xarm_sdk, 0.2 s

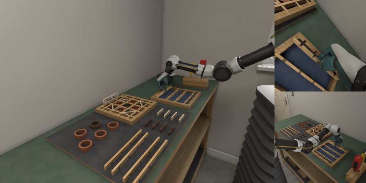R 608 -405 42, -24 -1 -97, 96 -15 -24, 3, tips 15 40 125, 20 59 126, 3 57 126, -10 40 66, -21 39 59. Base. Camera 462 716 469, 28 -89 -36, -96 -29 -2
arm.set_servo_cartesian([608.2, -405.1, 41.7, -166.1, 2.5, 81.8])
arm.set_gripper_position(27)
arm.move_thumb(15.1, 40.3, 124.8)
arm.move_index(20.1, 59.4, 126.2)
arm.move_middle(2.5, 57.4, 125.8)
arm.move_ring(-9.9, 40.0, 66.1)
arm.move_little(-21.2, 39.3, 59.2)
base.move(0.0, 0.0, 0.0)

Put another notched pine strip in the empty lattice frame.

arm.set_servo_cartesian([608.9, -406.0, 40.7, -166.1, 2.6, 81.8])
arm.set_gripper_position(0)
arm.move_thumb(16.1, 52.4, 120.5)
arm.move_index(20.2, 53.2, 124.0)
arm.move_middle(3.6, 52.7, 123.7)
arm.move_ring(-9.9, 40.0, 65.8)
arm.move_little(-21.3, 39.8, 58.8)
base.move(0.1, -0.1, 0.0)
